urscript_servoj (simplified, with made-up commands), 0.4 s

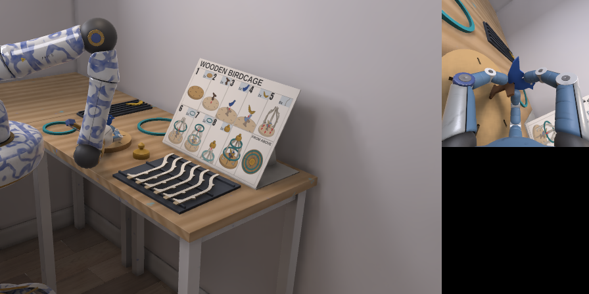R joints 31 63 -8 130 -87 -97 46, 435 18 865, 62 78 0, 66 -53 53, 29, tips 0 -22 131, 21 12 135, -18 11 132. Torso joints 505. Base. Camera -319 -1447 1478, 60 70 -38, 78 -63 6
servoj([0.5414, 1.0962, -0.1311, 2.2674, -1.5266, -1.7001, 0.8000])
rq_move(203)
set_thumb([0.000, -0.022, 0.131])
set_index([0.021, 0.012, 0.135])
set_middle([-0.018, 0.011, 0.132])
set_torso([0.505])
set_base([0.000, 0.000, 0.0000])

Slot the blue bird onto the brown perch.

servoj([0.5435, 1.1177, -0.1292, 2.2556, -1.5257, -1.6985, 0.7906])
rq_move(230)
set_thumb([0.000, -0.013, 0.125])
set_index([0.002, 0.002, 0.120])
set_middle([-0.004, 0.002, 0.122])
